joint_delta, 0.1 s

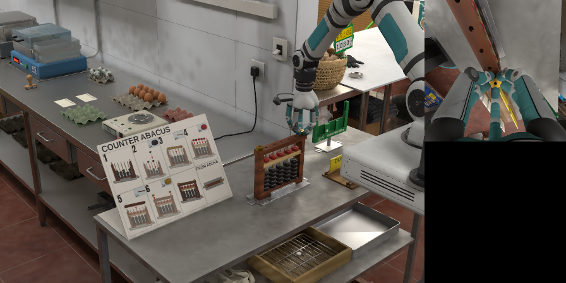R joints 14 45 92 0 42 60, 625 -135 208, 0 0 -100, 28 -96 0, 18, tips 0 -17 145, 16 -5 145, 11 14 146, -10 14 145, -16 -5 145. Torso joints 866. Base. Camera -635 1212 987, 73 -55 -41, -61 -79 0

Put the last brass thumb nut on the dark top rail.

R502500502500498758485t500511494i484504491m486486488r509488492l515507491 B500500500
